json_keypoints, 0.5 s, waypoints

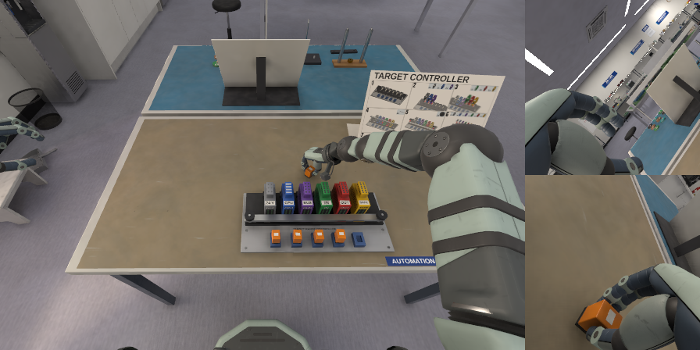R 632 -163 858, 1 0 -100, 76 65 0, 17, tips 12 23 104, 20 52 106, 5 53 105, -8 34 54. L 425 418 1182, 61 -22 -76, -71 27 -65, 34, tips 13 -16 104, 20 -63 105, 5 -63 105, -8 -34 55. Base. Head 0 53. Camera 130 1 1493, 60 0 -80, 0 -100 0
{"right": {"points": [631.7, -163.4, 977.7, 618.2, -175.6, 857.6, 646.8, -151.4, 857.8], "thumb": [12.2, 22.6, 104.3], "index": [20.2, 52.0, 105.5], "middle": [5.1, 53.3, 104.9], "ring": [-8.1, 33.9, 53.6]}, "left": {"points": [352.0, 444.9, 1273.5, 405.7, 425.6, 1164.6, 444.3, 411.0, 1199.7], "thumb": [12.8, -16.0, 104.2], "index": [19.8, -62.6, 105.2], "middle": [5.1, -63.0, 105.0], "ring": [-8.3, -33.9, 55.1]}, "base": [0.0, 0.0, 0.000], "head": [-0.002, 0.918]}

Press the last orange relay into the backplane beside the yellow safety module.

{"right": {"points": [616.2, -170.4, 1083.1, 610.3, -177.3, 962.9, 626.1, -161.4, 963.3], "thumb": [14.2, 39.6, 99.3], "index": [18.1, 42.1, 102.5], "middle": [5.2, 44.3, 101.9], "ring": [-8.1, 34.0, 50.2]}, "left": {"points": [351.3, 445.4, 1273.6, 405.0, 426.1, 1164.5, 443.9, 411.4, 1200.0], "thumb": [12.6, -16.1, 104.2], "index": [20.3, -63.0, 105.0], "middle": [5.1, -63.1, 104.9], "ring": [-8.3, -33.9, 55.2]}, "base": [0.1, -0.1, 0.000]}
